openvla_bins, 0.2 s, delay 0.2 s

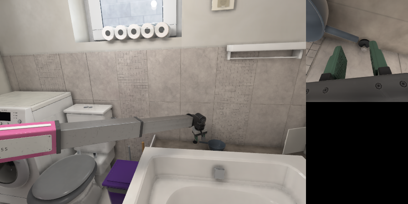R 352 268 1242, 16 81 56, -96 25 -9, 43. Camera 754, -4 -95 -31

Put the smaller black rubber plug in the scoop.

122 131 137 133 144 143 129
